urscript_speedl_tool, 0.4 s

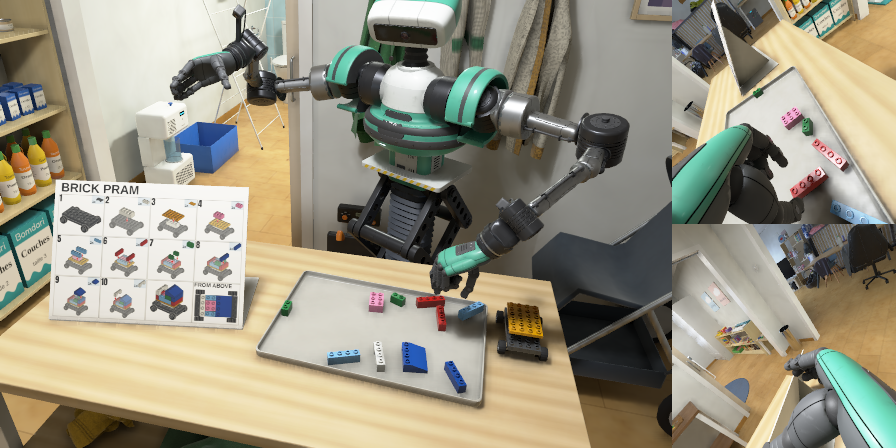R -299 296 1169, 6 34 -94, -100 3 -5, 96, tips 15 -12 123, 21 106 124, 4 106 125, -13 107 122, -28 104 102. L 252 641 879, 1 100 4, 98 0 -19, 25, tips 15 -19 124, 16 -73 125, 6 -44 74, -10 -40 66, -21 -39 59. Camera 732, 1 48 88, 100 -2 0

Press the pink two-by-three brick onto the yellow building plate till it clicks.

speedl(in_tool([0.000, 0.000, 0.000, 0.00, 0.00, 0.00]), a=5) # right
rq_move(0) # right
set_thumb([0.000, 0.000, 0.000]) # right
set_index([0.000, 0.000, 0.000]) # right
set_middle([0.000, 0.000, 0.000]) # right
set_ring([0.000, 0.000, 0.000]) # right
set_little([0.000, 0.000, 0.000]) # right
speedl(in_tool([0.040, -0.219, 0.037, 0.01, -0.05, -0.08]), a=5) # left
rq_move(184) # left
set_thumb([0.000, 0.000, 0.000]) # left
set_index([0.000, 0.000, 0.000]) # left
set_middle([0.000, 0.000, 0.002]) # left
set_ring([0.000, 0.000, 0.000]) # left
set_little([0.000, 0.001, 0.003]) # left
